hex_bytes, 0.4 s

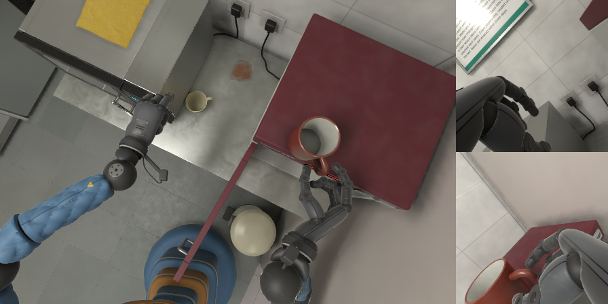R 185 549 19, -6 29 95, 100 2 6, 20, tips 21 18 124, 26 75 125, 6 35 96, -12 37 101. L -167 719 200, 16 81 57, -28 59 -76, 20, tips 21 -18 124, 26 -75 125, 6 -35 96, -12 -36 101. Camera 1896, 0 99 11, 100 0 0

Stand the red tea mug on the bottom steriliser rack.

7F18148278FD80179AC9E800800800800800800800800800800800800800800800800800800C92800800800800800800800800800800800800
